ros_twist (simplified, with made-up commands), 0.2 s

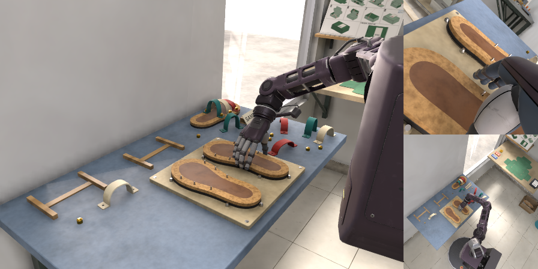R 367 -400 27, -3 10 -99, 18 98 9, 81, tips 13 -17 100, 18 94 102, 3 96 101, -11 96 99, -23 93 81. Base. Camera 120 418 513, 41 -80 -44, -89 -46 2

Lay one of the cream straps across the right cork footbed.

twist: {linear: {x: -0.016, y: -0.036, z: 0.067}, angular: {x: 0.01, y: 0.00, z: -0.09}}
gripper: {position: 0.081}
thumb: {thumb_x: 0.000, thumb_y: 0.000, thumb_z: 0.000}
index: {index_x: 0.000, index_y: 0.000, index_z: 0.000}
middle: {middle_x: 0.000, middle_y: 0.000, middle_z: 0.000}
ring: {ring_x: 0.000, ring_y: 0.000, ring_z: 0.000}
little: {little_x: 0.000, little_y: -0.001, little_z: 0.006}
cmd_vel: {linear: {x: 0.000, y: 0.000}, angular: {z: 0.00}}
